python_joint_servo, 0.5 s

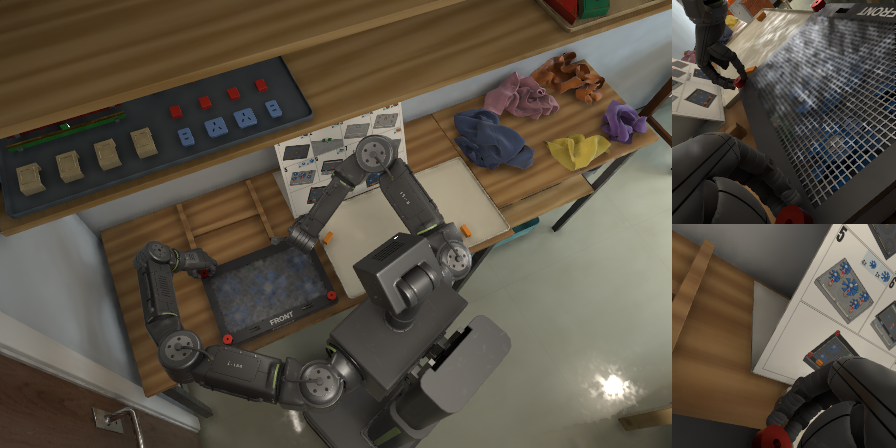R joints 115 12 -130 115 78 -81 150, 457 -88 53, 0 0 -100, 65 -76 0, 19, tips 13 24 104, 20 55 105, 5 55 105, -8 36 47, -18 35 43. L joints 87 38 -99 62 131 -79 -93, 562 203 53, 0 -1 -100, 33 94 -1, 19, tips 13 -23 105, 19 -53 105, 5 -55 105, -9 -35 50, -18 -34 46. Torso joints 602. Base. Camera -42 341 1362, 31 -36 -88, -70 -71 4
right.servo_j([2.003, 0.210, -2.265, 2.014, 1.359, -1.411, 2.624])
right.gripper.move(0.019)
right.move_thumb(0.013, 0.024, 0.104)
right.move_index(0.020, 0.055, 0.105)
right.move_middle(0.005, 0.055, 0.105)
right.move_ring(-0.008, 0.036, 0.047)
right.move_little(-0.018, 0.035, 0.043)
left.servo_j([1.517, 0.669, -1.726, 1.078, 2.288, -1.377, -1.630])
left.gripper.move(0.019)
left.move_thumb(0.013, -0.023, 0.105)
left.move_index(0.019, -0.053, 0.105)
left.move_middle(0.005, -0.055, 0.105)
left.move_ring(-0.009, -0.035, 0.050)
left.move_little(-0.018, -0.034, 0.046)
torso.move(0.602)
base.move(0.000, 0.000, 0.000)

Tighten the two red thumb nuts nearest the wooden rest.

right.servo_j([2.077, 0.211, -2.327, 2.084, 1.285, -1.295, 2.537])
right.gripper.move(0.023)
right.move_thumb(0.013, 0.021, 0.105)
right.move_index(0.020, 0.058, 0.105)
right.move_middle(0.005, 0.057, 0.105)
right.move_ring(-0.008, 0.035, 0.047)
left.servo_j([1.534, 0.737, -1.737, 1.193, 2.274, -1.240, -1.461])
left.gripper.move(0.025)
left.move_thumb(0.013, -0.019, 0.105)
left.move_index(0.020, -0.056, 0.105)
left.move_middle(0.005, -0.058, 0.105)
left.move_ring(-0.009, -0.035, 0.051)
left.move_little(-0.018, -0.033, 0.046)
